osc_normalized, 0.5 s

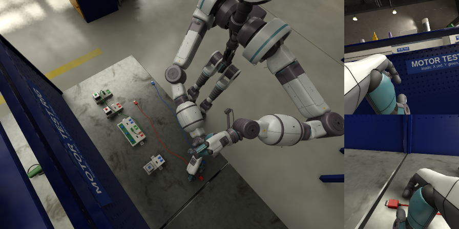R 669 493 860, -2 54 -84, 100 2 -1, 19, tips 25 31 134, 26 85 135, 8 54 92. L 697 347 1267, 66 -38 -65, -74 -17 -65, 18, tips 24 -32 133, 25 -85 135, 9 -55 92. Base. Camera 887 359 1969, -30 -25 -92, -77 64 8

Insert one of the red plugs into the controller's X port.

[0.000, 0.000, 0.057, 0.000, 0.000, 0.000, 0.74, 0.001, 0.019, -0.001, 0.003, 0.003, -0.001, 0.000, 0.000, 0.003, 0.000, 0.000, 0.000, 0.000, 0.000, 0.000, 0.70, 0.000, 0.000, 0.000, 0.000, 0.000, 0.000, 0.000, 0.000, 0.000, 0.000, 0.000, 0.000]
